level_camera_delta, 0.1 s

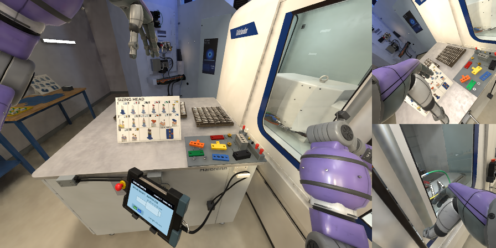R 588 316 283, 63 66 41, 58 -5 -81, 65, tips 15 7 124, 21 86 125, 4 87 125, -12 88 122. L -114 9 403, 0 100 0, -26 0 -97, 96, tips 15 12 123, 21 -106 124, 4 -106 125, -13 -107 122. Base. Head 15 31. Camera 1455, 0 52 86, 100 0 0

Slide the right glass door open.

R534509509506512500499t500500500i500500500m500500500r500500500 L500500500 B500500500
